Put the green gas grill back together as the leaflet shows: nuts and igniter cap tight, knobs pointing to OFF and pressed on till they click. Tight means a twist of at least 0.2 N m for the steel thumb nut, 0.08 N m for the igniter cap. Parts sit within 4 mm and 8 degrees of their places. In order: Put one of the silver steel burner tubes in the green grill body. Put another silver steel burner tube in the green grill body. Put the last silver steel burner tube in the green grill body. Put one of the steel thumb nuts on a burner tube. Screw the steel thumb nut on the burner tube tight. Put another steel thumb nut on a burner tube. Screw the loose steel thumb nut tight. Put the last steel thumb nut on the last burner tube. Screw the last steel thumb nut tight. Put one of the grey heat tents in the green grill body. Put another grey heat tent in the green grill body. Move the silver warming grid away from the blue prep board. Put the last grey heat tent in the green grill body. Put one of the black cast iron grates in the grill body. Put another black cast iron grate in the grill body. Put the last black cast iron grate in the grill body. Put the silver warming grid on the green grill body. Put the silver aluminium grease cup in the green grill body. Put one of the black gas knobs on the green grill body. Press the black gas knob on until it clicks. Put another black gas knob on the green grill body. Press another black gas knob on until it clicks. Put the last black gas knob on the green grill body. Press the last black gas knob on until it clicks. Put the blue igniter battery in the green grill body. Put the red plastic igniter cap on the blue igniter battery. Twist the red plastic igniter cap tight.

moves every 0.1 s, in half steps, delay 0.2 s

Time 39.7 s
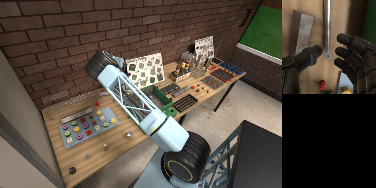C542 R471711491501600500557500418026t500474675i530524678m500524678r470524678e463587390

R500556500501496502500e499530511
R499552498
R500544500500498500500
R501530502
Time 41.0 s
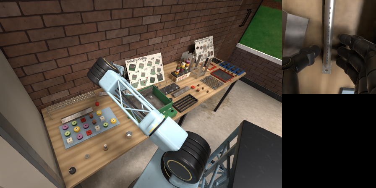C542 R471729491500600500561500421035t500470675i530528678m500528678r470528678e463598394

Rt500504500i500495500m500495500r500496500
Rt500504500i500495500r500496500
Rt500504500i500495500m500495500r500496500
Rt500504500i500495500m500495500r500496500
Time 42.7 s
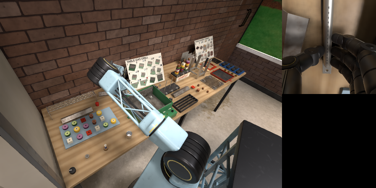C542 R471729491500600500561500421011t500479675i530513678m500513678r470514677e463598394

R500484500
R500474500
R500456500
R500442500
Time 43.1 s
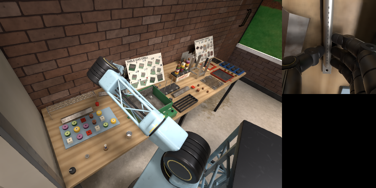C542 R471727491500600500561500421011t500479675i530513678m500513678r470514677e463597393

R500432500
R502428499500498500500
R504424499500494500500e503458482
R512428499500482500500
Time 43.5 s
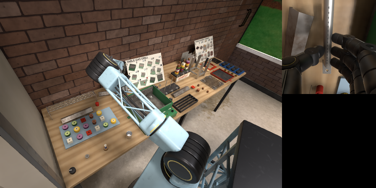C542 R470716491500600500561500421011t500479675i530513678m500513678r470514677e463590391

R520434496500464500500
R532442497501448502500
R540456495501436502500
R541472492501432502500
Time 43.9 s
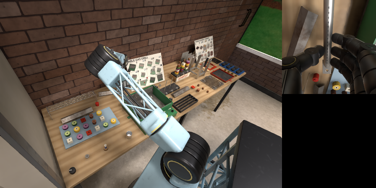C542 R473701491500600501572501430011t500479675i530513678m500513678r470514677e466579388

R542484494501430502500e538458510
R542490494499430502500e542464515
R542494494499430504500e545466518
R542498494499430504500e547468519
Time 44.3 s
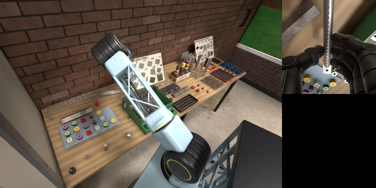C542 R481694489497600501596503473011t500479675i530513678m500513678r470514677e474567389

R542500494499430504500e550472521
R542498494499430502500
R542498494499430502500
R542498494497430503500
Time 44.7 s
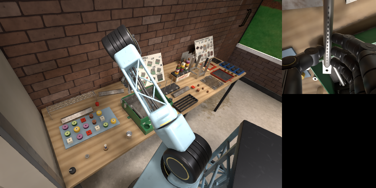C542 R490693488495600499597506526011t500479675i530513678m500513678r470514677e485561393

R542500494497430503500
R543500496497430503500
R542500494497430503500
R542500494497432503500
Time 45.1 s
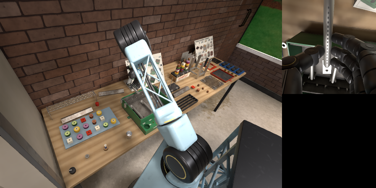C542 R500693487495600494570508571011t500479675i530513678m500513678r470514677e495556398

R540500495496432501500
R540498493496430501500e528494511
R540500493496430501500
R542500494496430499500
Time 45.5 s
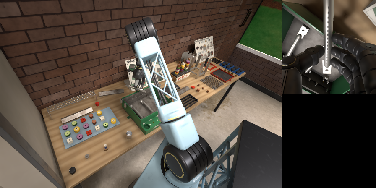C542 R509694485497599490525511596011t500479675i530513678m500513678r470514677e505554401

R540500495496430499500
R540500493496430499500
R540500493496430499500
R542498494497430497500
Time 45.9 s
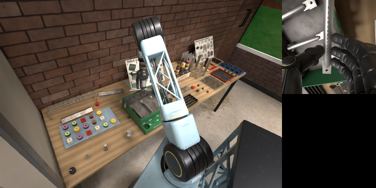C542 R518694484503599487473513595011t500479675i530513678m500513678r470514677e511552403

R540500493497430497500
R539500491497432497500
R540500493497432497500
R542498494499430498500
